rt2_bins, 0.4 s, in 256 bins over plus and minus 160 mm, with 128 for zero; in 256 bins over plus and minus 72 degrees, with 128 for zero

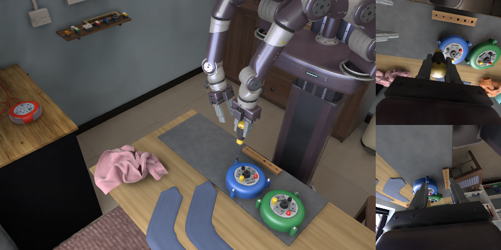R 360 -130 165, -1 45 -89, -100 0 1, 52. L 427 -3 215, 1 -1 -100, 4 100 -1, 32. Base. Camera 1125 474 976, -50 -55 -67, -74 67 0

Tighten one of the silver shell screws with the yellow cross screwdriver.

0 128 128 128 128 128 128 113 128 128 128 129 127 37 215 128 128 128
